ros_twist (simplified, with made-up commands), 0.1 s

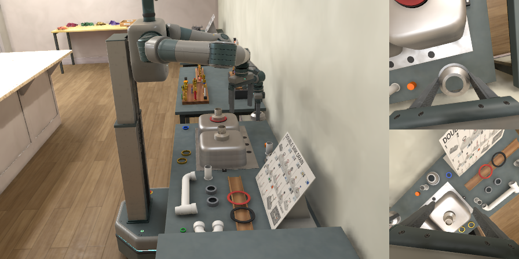R 503 -228 353, 0 0 -100, -78 -63 0, 119. L 670 210 116, 1 0 -100, 9 100 0, 88. Base. Camera 275 -1852 984, -1 91 -42, 100 -1 -4

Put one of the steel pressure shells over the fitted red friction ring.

right_twist: {linear: {x: 0.000, y: 0.000, z: 0.000}, angular: {x: 0.00, y: 0.00, z: 0.00}}
right_gripper: {position: 0.119}
left_twist: {linear: {x: -0.177, y: -0.027, z: 0.166}, angular: {x: -0.01, y: -0.02, z: -0.24}}
left_gripper: {position: 0.078}
cmd_vel: {linear: {x: 0.000, y: 0.000}, angular: {z: 0.00}}
